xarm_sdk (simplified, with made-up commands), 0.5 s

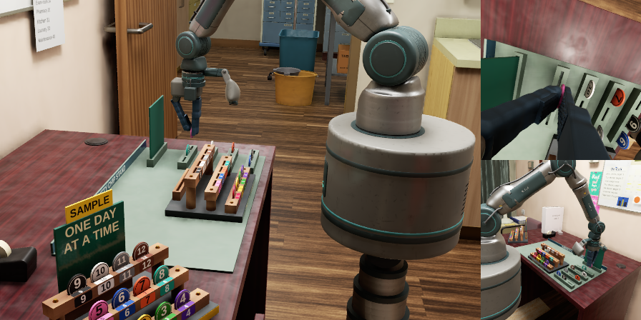R 583 -127 85, 1 0 -100, -99 -17 -1, 2. Base. Camera -34 1436 616, 27 -90 -35, -95 -30 3
arm.set_servo_cartesian([583.1, -127.1, 84.9, -179.6, 0.0, -80.5])
arm.set_gripper_position(19)
base.move(0.0, 0.0, 0.0)

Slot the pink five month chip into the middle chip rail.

arm.set_servo_cartesian([529.5, -35.3, 139.1, -179.8, 0.0, -80.4])
arm.set_gripper_position(0)
base.move(0.1, -0.2, 0.0)
